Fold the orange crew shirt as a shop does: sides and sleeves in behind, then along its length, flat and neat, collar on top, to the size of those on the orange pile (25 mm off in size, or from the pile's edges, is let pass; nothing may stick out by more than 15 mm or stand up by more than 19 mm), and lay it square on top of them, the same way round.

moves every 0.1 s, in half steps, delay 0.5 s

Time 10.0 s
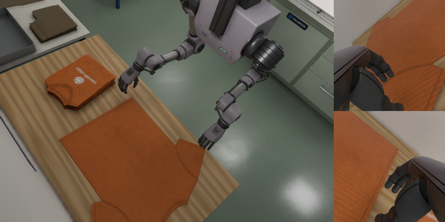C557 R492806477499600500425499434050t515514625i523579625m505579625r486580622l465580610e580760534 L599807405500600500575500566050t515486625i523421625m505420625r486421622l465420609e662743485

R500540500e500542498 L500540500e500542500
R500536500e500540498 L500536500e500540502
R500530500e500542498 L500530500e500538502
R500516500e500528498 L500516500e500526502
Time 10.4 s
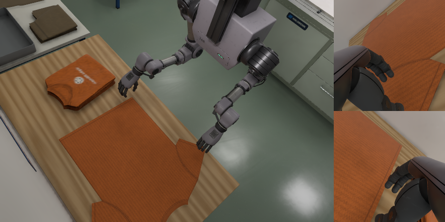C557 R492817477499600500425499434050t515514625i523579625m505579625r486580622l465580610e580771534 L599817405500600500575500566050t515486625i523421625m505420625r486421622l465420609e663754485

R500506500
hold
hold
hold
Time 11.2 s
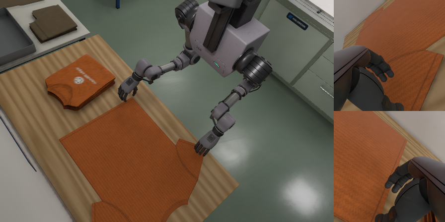C557 R492826477499600500425499434050t515514625i523579625m505579625r486580622l465580610e580781534 L599826405500600500575500566050t515486625i523421625m505420625r486421622l465420609e662764485

R502524504 L502524498
R502528504 L502528498
R500526502 L500526496
R500526502 L500526496
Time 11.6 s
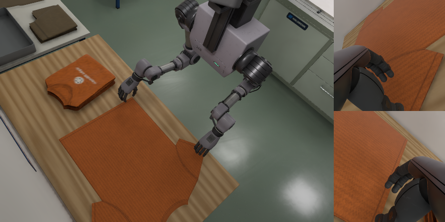C557 R492828477499600500425499434050t515514625i523579625m505579625r486580622l465580610e580781534 L599828405500600500575500566050t515486625i523421625m505420625r486421622l465420609e663765485

R500524502 L502526498498500500500
R502522504498500500500 L502522498
R500518504 L502518498
R500512502 L502512500
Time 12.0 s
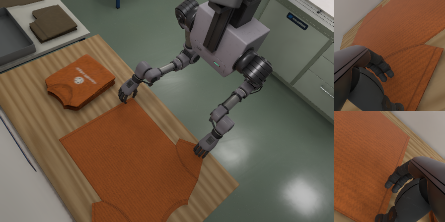C557 R492833478499600500425500434050t515514625i523579625m505579625r486580622l465580610e579781535 L599833404499600499575501566050t515486625i523421625m505420625r486421622l465420609e664765483

R500508498 L500508500
R500508498 L500508500
R500506500 L500506500
hold
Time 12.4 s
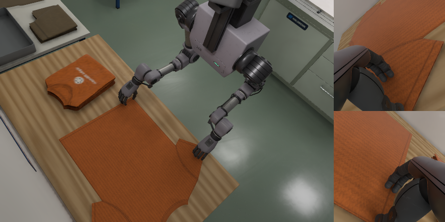C557 R492838479499600499425499434050t515514625i523579625m505579625r486580622l465580610e579781537 L599838404499600499575502566050t515486625i523421625m505420625r486421622l465420609e664766481

hold
Ri500501500m500501501 L500504500500500502500
R502506500t500501500 Li500499500
Lt500499500
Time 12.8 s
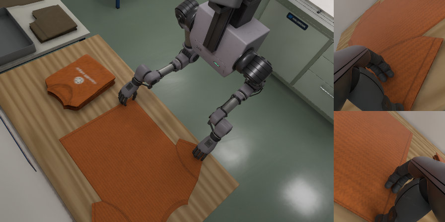C557 R492839478499600499425499434050t515514625i523579625m505579625r486580622l465580610e579781537 L599840404499600499575501566050t515486625i523421625m505421625r486421622l465420609e664766481

Rt500502500i500499500m500499500r500499500 Lt500498500i500501500m500501500r500501500l501503500
R500506500t500505500i500495500m500496500r500495500l501497500 L500504500t500495500i500505500m500505500r500505500l501506500
R498506498m500495500 L496504498l501506500
R496506496t500505500i500495500r500495500l501496500 L496504496t500495500i500505500m500505500r500505500l501506500
R496506496t500505500i500495500m500496500r500495500l501496500 L496504496t501495500i500505500m500505500r500505500l501506500
R498506498t500505500i500495500m500496500r500495500 L496504496t501495500i500505500m500505500r500505500l501505500
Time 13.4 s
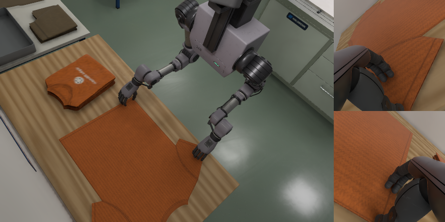C557 R492839478499600499425499434050t515514625i523579625m505578625r486579622l465580610e579781537 L599840404499600499575502566051t515486624i523421625m505421625r486421622l465421609e665767480

R496506496t500505500i500495500m500496501r500495500l501496500 L494504496t501495500i500505500m500505500r500505500l501505500
R496506496t500506500i500495500m500496501r500495500l501496500 L496506496t500495500i500505500m500505500r500505500l501505500
R496506496i500495500m500496500r500495500l501496500 L496506496t500494500i500505500m500505500r500505500
R498506498t501506500i500495500m500495500r500495500l501496500 L496504498i500505500m500505500r500505500l501504500
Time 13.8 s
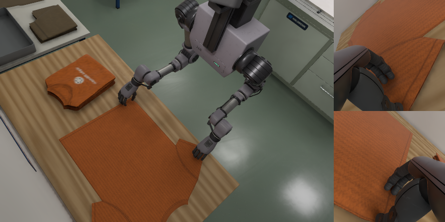C557 R491839477499600499425499434042t515516625i523573625m505573625r487574622l466576610e578782536 L599840403499600499575502566043t514484625i523426625m505426625r487426622l467428609e664767480

R498506498t501507500i500495500m500495500r500495500l501495500 L496504498t501493500i499505500m500505500r500505500l501504500
R496506498i500495500m500496500r500495500l501495500 L496506496t501493500i499505500m500505500r500505500l501504500
R496506496t500507499i500495500m500495500r500495500l501494500 L496506496t501493500i499506500m500505500r500505500l501504500
R496506496t500507499i500495500m500496500r500495500l501494500 L496506496t501492500i499506500m500505500r500505500l501504500
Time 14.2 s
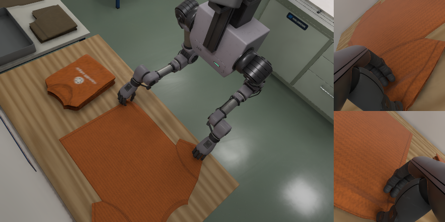C557 R490839476499600499425499434032t514520625i522567625m505567625r487567622l467570610e577782535 L597840402499600499575502566034t514482625i522433625m505433625r487433622l468435609e663768479

R496506496t500507500i499495500m500496501r500495500l501494500 L496506496t501492500i499506500m500505500r500505500l501504500
R498506498t500505500i500495500m500496500r500494500l501494500 L496506498t500492500i499506500m500505500r500506500l501504500
R498504498t500505500i500495500m500496500r501494500l501494500 L496506498t500492500i499506500m500505500r500506500l501504500
Rt500507500i499494500m500495500r501494500l501493500 Lt500492499i499507499m500505500r501506500l501504500
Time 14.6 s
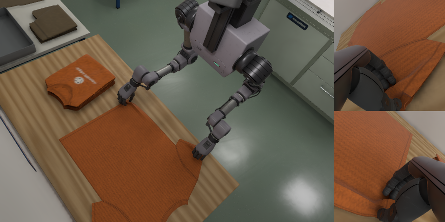C557 R489839476499600499425499434023t515524625i522562625m505562625r488562622l468565610e576782535 L596839401499600499575502566024t514477625i522438626m505438625r488439622l469439609e662769479

Ri499494500r501494500l501493499 Lt501491499i499507499m500506500r501506500l501504500
Rt500507500i499494499m500496500r500495500l501493499 Lt501492499m500506499r500505500l501505500
Rt500508499i500494498m500495500 Lt501493500i500504499m500506500l501505500
Rt501504499m500495500 Lt501490497i500506498m500503499
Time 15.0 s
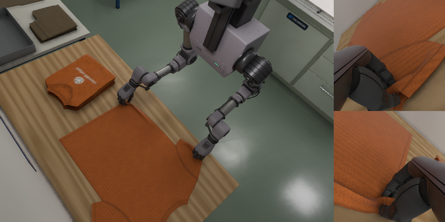C557 R488839475499600499425499434010t515531625i521555626m505556625r489554622l470557610e575783534 L595839400498600499575502566009t514469625i521446626m505444626r489446622l470445609e661770478

Lt503473489i499515494m500507496
Rt502520493i499490496m500496497 Lt506459479i498523489m500512493
Rt504536485i499483493m500492495 Lt507455475i498525487m500513493
Rt507547475i498476488m500489493
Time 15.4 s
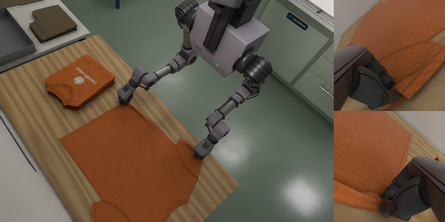C557 R488839474499600499425499434003t514534626i521551626m505553626r489548622l472549609e574783533 L595839400498600498575502566000t515465626i521450626m505449626r489452622l471450609e661770477

R502506502
hold
L502504502
R502500502502500500500m500486493 L502488502
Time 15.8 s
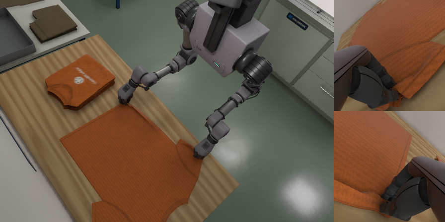C557 R488839474499600499425498434001t514535625i521551626m505552626r489547622l472548609e575783533 L595839400498600498575502566000t514463625i521450625m505451625r489453622l472452609e661770478

R500494502i498475487 L500470500502500498500
R498490500502500498500t507546475 L496458496
R496486498 L492456494502500498500
R496486496 L490456492
R498486496502500498500t507546474 L488458490502500498500
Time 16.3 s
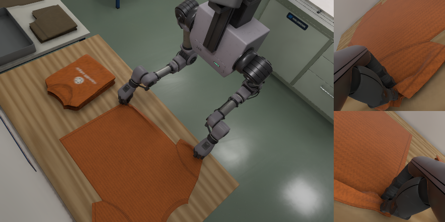C557 R488839474499600499425499434001t514536625i521550626m505553626r489547622l472548609e574783533 L595839400498600498575502566000t514463625i521450626m505451626r489453622l472452609e661770478

R496486496 L486456486
R492486494 L482458484
R494488494502500498500 L480462482502500498500
R494488496 L480462482
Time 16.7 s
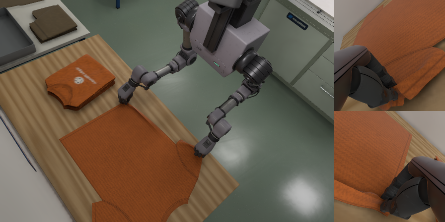C557 R488837474500600500425500434001t514536625i521550626m505553626r489547622l472548609e574783532 L594830399500600500575500566000t514463625i521450626m505451626r489453622l472452609e660770478

R492488494502500498500 L476462478502502498500
R492488494 L476464478
R492488492502500498500 L472466474500500498500
R492490492 L472470476502500498500
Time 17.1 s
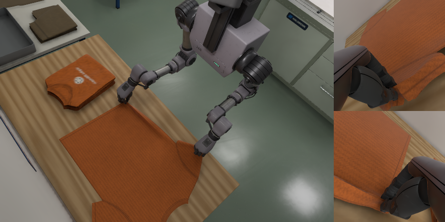C557 R487834473501600501425501434001t514536625i521550626m505553626r489547622l472548609e573784531 L591821396501600501575499566000t514463625i521450626m505451626r489453622l472452609e655773476

L480480484502500498500
R498498498
hold
hold
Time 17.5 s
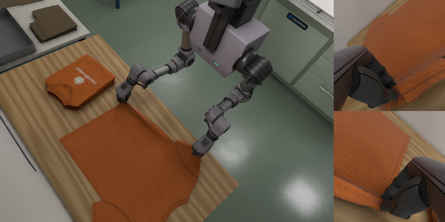C557 R485831472502600502425503434001t514536625i521550626m505553626r489547622l472548609e570784529 L586813391502600502575498566000t514463625i521450626m505451626r489453622l472452609e647778470

hold
hold
L500502500
hold
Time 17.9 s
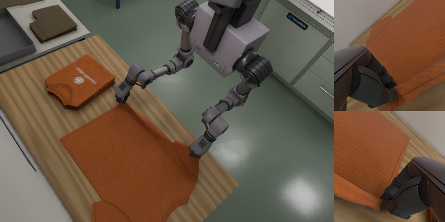C557 R484830471503600503425504434001t514536625i521550626m505553626r489547622l472548609e569784528 L582809389503600503575496566000t514463625i521450626m505451626r489453622l472452609e643780467

hold
hold
hold
hold
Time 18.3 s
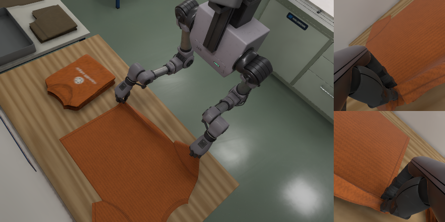C557 R484830471503600503425504434001t514536625i521550626m505553626r489547622l472548609e569784528 L582810389503600503575496566000t514463625i521450626m505451626r489453622l472452609e644780467

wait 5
R496496496 L486488488
R492492492500500498500 L472478476
R486490488502500498500 L462474466502500498500
R486492490 L462476466
R490494490502498498500 L464478468
R490494492 L464482468500500498500
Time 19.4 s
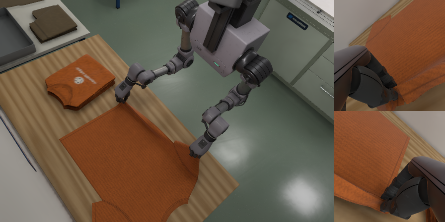C557 R484830471503600503425504434001t514536625i521550626m505553626r489547622l472548609e569784527 L582809388503600503575496566000t514463625i521450626m505451626r489453622l472452609e642781465

R488494490502500498500 L462486466502500498500
R488494488 L460488464
R490496488500500498500 L462490464
R488498490 L462494466500500498500
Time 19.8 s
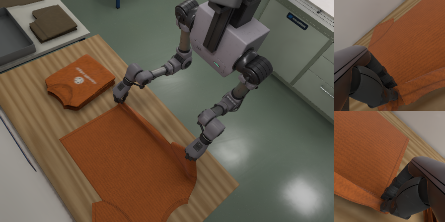C557 R482828469504600504425506434001t514536625i521550626m505553626r489547622l472548609e566785525 L573804381504600504575495566000t514463625i521450626m505451626r489453622l472452609e632784455

R488498490502500498500 L460496466502500498500
R488498490 L460498466
R488500488502500498500 L462502464500500498500
R488502490 L462506466
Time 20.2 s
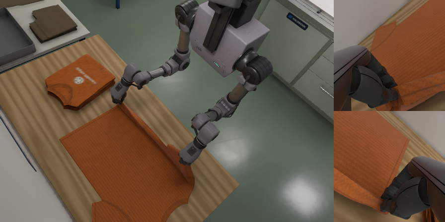C557 R479827467506600505425508434001t514536625i521550626m505553626r489547622l472548609e562785522 L565801373505600505575493566000t514463625i521450626m505451626r489453622l472452609e623785445

R488502490 L462508466500500500500
R490504492502500498500 L464512466502500500500
R490504490 L464516468502500498500
R488504490 L464516470
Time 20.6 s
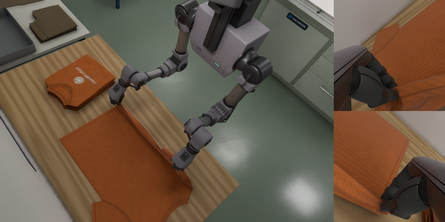C557 R477827465507600506425509434001t514536625i521550626m505553626r489547622l472548609e560786520 L557801367506600506575491566000t514463625i521450626m505451626r489453622l472452609e616785439

R490506492500500498500 L466518470500500500500
R492506492502500498500 L468522472500500498500
R490506490 L468524472500500498500
R490508490502500498500 L468526472
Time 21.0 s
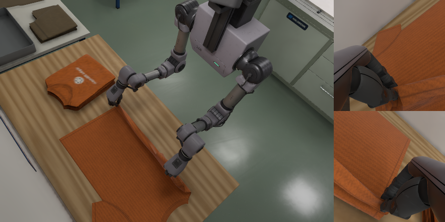C557 R474827462508599508426511434001t514536625i521550626m505553626r489547622l472548609e556786517 L548804359508599507575489566000t514463625i521450626m505451626r489453622l472452609e608783429

R492508494 L472530476502500500500
R492510494 L474532476
R492510494500500498500 L478532478500500498500
R494510494502500498500 L480532482
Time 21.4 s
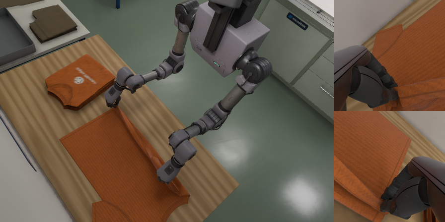C557 R472829460509599509426512434001t514536625i521550626m505553626r489547622l472548609e553785515 L541808352509599508575488565000t514463625i521450626m505451626r489453622l472452609e603780424

R496506496 L486520490
L496506496
hold
hold
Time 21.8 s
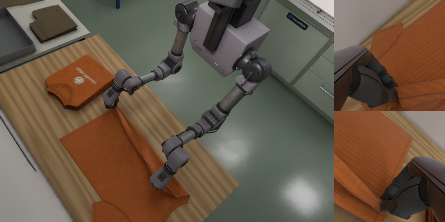C557 R471831459511599509426514434001t514536625i521550626m505553626r489547622l472548609e551785514 L535815347510599509575486565000t514463625i521450626m505451626r489453622l472452609e599778419

hold
hold
hold
hold
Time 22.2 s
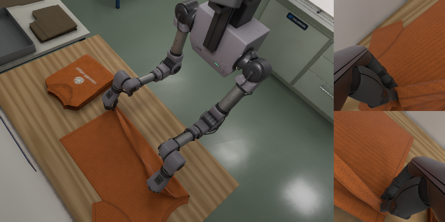C557 R470832459511599510426515435001t514536625i521550626m505553626r489547622l472548609e550785513 L533818346511599509575486565000t514463625i521450626m505451626r489453622l472452609e598777418

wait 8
R500504500 L498510498
R498506500 L498522496502500498500
R498508500502500498500 L496530496
R498508498 L494534496
R498510500 L494538496
R500512500500500498500 L494540494502500498500
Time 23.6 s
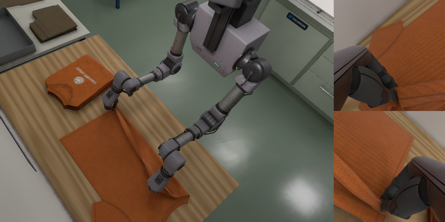C557 R470832458511599510426515435001t514536625i521550626m505553626r489547622l472548609e550785513 L533819346511599509575486565000t514463625i521450626m505451626r489453622l472452609e598777418

R500512500502500498500 L494540494
R498510498 L494536494
R500510500 L496530496500500500500
R500508500500500498500 L498524498
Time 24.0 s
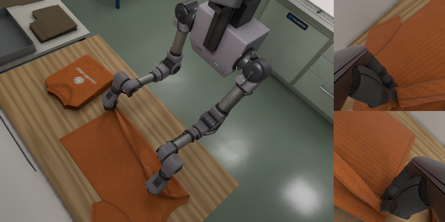C557 R470834458512599511426516435001t514536625i521550626m505553626r489547622l472548609e549785513 L532826345511599510574485565000t514463625i521450626m505451626r489453622l472452609e597777417

L498514500
hold
hold
hold
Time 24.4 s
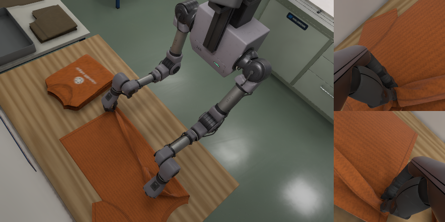C557 R470836458513599512426517435001t514536625i521550626m505553626r489547622l472548609e549785512 L531833344513599511574483565000t514463625i521450626m505451626r489453622l472452609e596776415

hold
L500502500
R500502502
hold
hold
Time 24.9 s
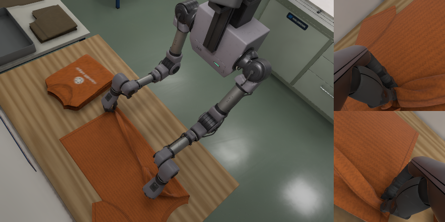C557 R470837458513598511426518435001t514536625i521550626m505553626r489547622l472548609e548785512 L531836344512599511574483565000t514463625i521450626m505451626r489453622l472452609e595775414

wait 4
Rt507546475
R498500500t506539480i498480490m500490494r500503500l499504501 L498500500t506463481i498520490m500507495r500496500l499496501
R496500498t502515493i500500498m500506498r499515502l497513502 L498500498t503487493i500500498m500491499r499485502l498488502
R496498498t501487499i502522501m500519500r498526502l494527501 L496498496t501514500i502478501m500474502r498476501l494474501
R496498498t500476500i502522500m500523500r498526501 L496498496t501524500i502478500m500473501r498476500l494473499
R496500496t501471500i503527499m500520500r499515498l497514499 L496498496t501530501i503473499m500480500l496482498
R496500496t500485500i501514499r499508498l498508499 L496500498t500516500i501486499m500491499r499490499l498491499
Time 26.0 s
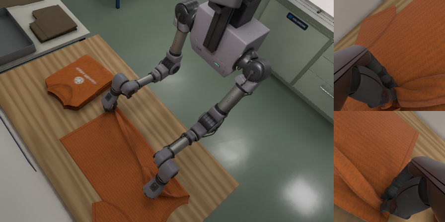C557 R470837458513598511426518435001t514536625i521550626m505553626r489547622l472548609e548785512 L531836344513599511574483565000t514463625i521450626m505451626r489453622l472452609e595775414

Ri501506500m500504500r500505498l499505499 L496500496t500505499i501494499m500497499
R498498498t500501500 Lt500499500r500496499
R496500496i500499500 L498498498i500501500
R496500496 L496498498
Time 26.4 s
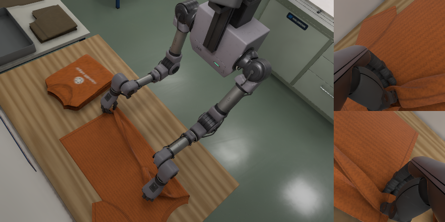C557 R469837458513598512426518435034t515522625i523570626m505573626r487573624l466574610e547785512 L530836343513599511574483565034t515477625i523430626m505426627r487428623l466425610e594774413

R496498496 L496498496
R496496496 L496498496
R492490492498500504500 L494488494498500502500
R486482488496500506500 L492478492496500504500
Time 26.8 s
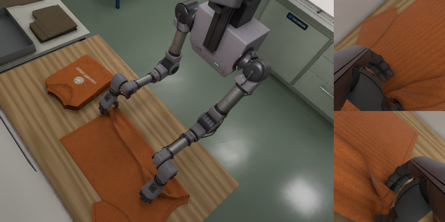C557 R468836457513598512426518435051t515513624i523580626m505580625r486580621l465579609e546785511 L529836342513599511574483565051t515486624i523420625m505421625r486421622l465420610e593774413

R484478486494500506500 L492474492494500506500
R484476486494500506500 L490472492494500508500
R484478486494500508500 L492472494494500508500
R484478486494500508500 L492472492494500506500
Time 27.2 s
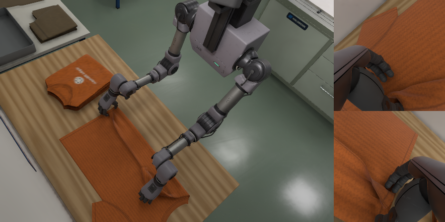C557 R467836456513598511426518435051t515514624i523580626m505580625r486580621l465580609e546784510 L529835342513599511574483565050t515486624i523421625m505421625r486420621l465420610e593773412

R486478486494500506500 L490474492494500506500
R484476486494500506500 L490472492494500508500
R482476484494500508500 L492472492494500508500
R486478486494500506500 L492476492494500506500
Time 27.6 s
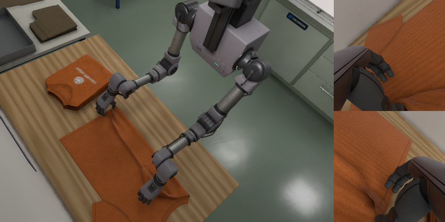C557 R463831453508599507425511434051t515514624i523580626m505580625r486580621l465580609e545784509 L526829340507600507575490565050t515486624i523421625m505421625r486420621l465420610e594774413

R492488492496500504500 L494484494
R496496498
hold
hold
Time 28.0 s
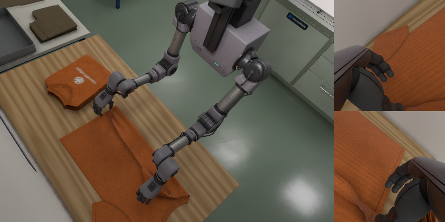C557 R460826450503600503425504434051t515514624i523580626m505580625r486580621l465580609e543784508 L524823338502600502575497566050t515486624i523421625m505421625r486420621l465420610e594774414

R504502504t500502500i500498500m500498500r500499500l501498500 L506502506t500498500i500501500m500502500r500502500
R510504508t500505500i499495500m500495500r500495500l501494500 L514504514t500495500i500505500m500505500r500505500l501503500
R516504512498500500500t500509500i499491500m500491500r501492500l502491500 L520508520t500491500i499508500m500508500r501508500l501507500
R516504512t500511500i499490500m500490500r501490500l502490500 L522510520498500502500t500489500i499511500m500510500r501510500l502509500
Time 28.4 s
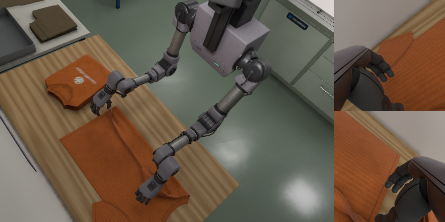C557 R458824448500600501425501434051t515514624i523580626m505580625r486580621l465580609e543784507 L523820337500600500575500566050t515486624i523421625m505421625r486420621l465420610e594774413

R516504514t500511500i499489500m500489500r501489500l502490500 L524508520t500489500i499511500m500511500r501511500l502509500
R518506516500500502500t500510500i499489500m500489500r501489500l501495500 L526508524t500490500i499511500m500511500r501511500l502509500
R520506516t500508500i499494500m500494500r500496500l501495500 L528508526t500497500i500505500m500505500r500505500
R522508516t500503500i500496500m500496500r500496500l501496500 L528510526t500497500i500504500m500504500r500504500l501506499
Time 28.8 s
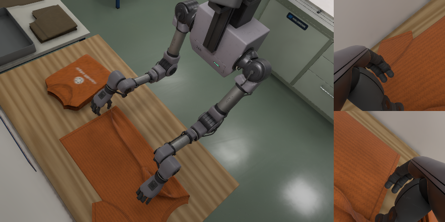C557 R459824449500600500425500434045t515517624i523576626m505577625r487577621l466576609e545784509 L525821339500600500575500566044t515483624i523424625m505424625r487423621l465422610e596776416

R522506514498500500500t500503500r500497500 L528510526500500502500t499500500i500501500m500501500r500502500
R522506516t500503499i500496499m500497499 L528510526t500493498i500504499m500502499l501503500
R520506516t499500500i500499500m500499500r500499500 L528510526t500499500i500501500m500501500l500501500
R518506514500500502500t499500500 L526508526498500500500t500498500i500501500m500501500
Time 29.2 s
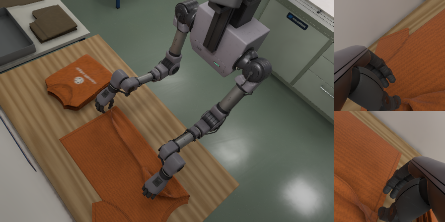C557 R463825452499600500425499434018t515530624i522563626m505563626r488564621l468565609e550785512 L530822343499600499575502566018t515470624i522437625m505437625r488436622l468433610e602780422

R518506514 L524508522t501493498i500504499m500502499
R518504514 L524508520t500500501i500499500m500500501
R514504512498500500500 L520506518500500502500t500501500i500499500m500499500
R510502508 L514504514t499504501
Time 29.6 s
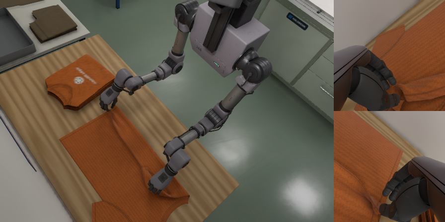C557 R467826455499600499425498434012t515533624i522560626m505561625r488561621l469562609e553785515 L536824348498600499575502566014t515468624i522439625m505439625r488439622l469438609e607782426

R506502506 L508504508
L502502502
hold
hold
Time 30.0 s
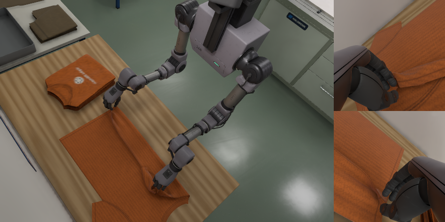C557 R472828459498600499425498434012t515533624i522560626m505560626r488561621l469562609e559786518 L542826354498600497575503566009t515464624i521441625m505440625r488439622l469438609e613784433

R500508500 L498508500
R500516502 L498518500
R500522502 L496524500
R502524502 L494528500
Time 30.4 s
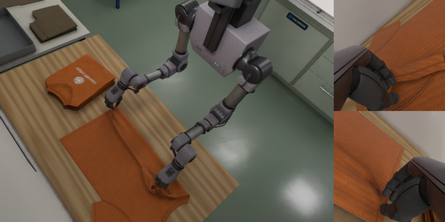C557 R473828460498600498425497434012t515533624i522560626m505560626r488561621l469562609e560786519 L543827355497600497575504566012t515467624i522440625m505439625r488439622l469438609e614785434

R502526502 L494530498
R500526504 L494528498
R500524504 L496524498
R500518502 L496520500
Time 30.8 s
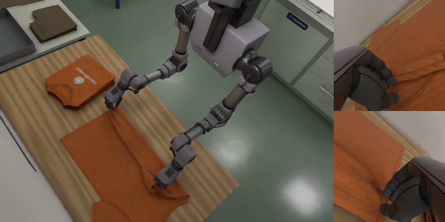C557 R473830460498600498425497434012t515533624i522560626m505560626r488561621l469562609e560786520 L543829355497600498575504566012t515467624i522440625m505439625r488439622l469438609e614784434

R502512500 L498514500
R500508500 L500510500
R500508500 L500508500
R500508500 L500506500
